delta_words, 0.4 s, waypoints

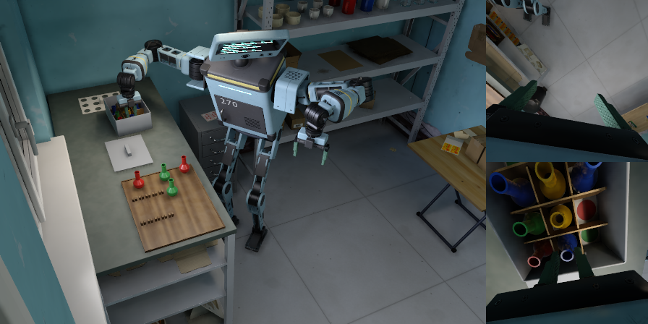R -542 1280 1909, -1 100 1, 88 0 47, 30. L 308 1114 1389, 0 100 0, 90 0 -43, 110. Base. Camera 1376, 2 64 77, 100 -3 0

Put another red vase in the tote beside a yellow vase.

R right 28 up 42 near 30 cw 8 L right 0 B500500500
